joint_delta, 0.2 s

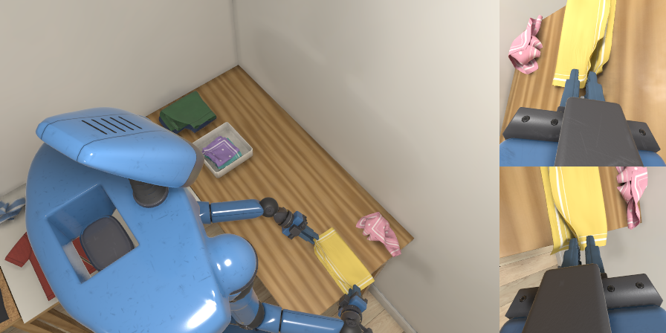R joints 47 -2 92 52 -82 -149, 462 -368 836, 65 44 -62, 70 -5 71, 13. L joints -30 1 86 41 -41 -102, 479 -126 836, 41 -74 -54, -76 5 -65, 15. Torso joints 711. Base. Camera -26 -515 2378, 28 44 -85, 80 -60 -5

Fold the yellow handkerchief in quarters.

R500500500500500500527 L500500501499499501519 B500500500
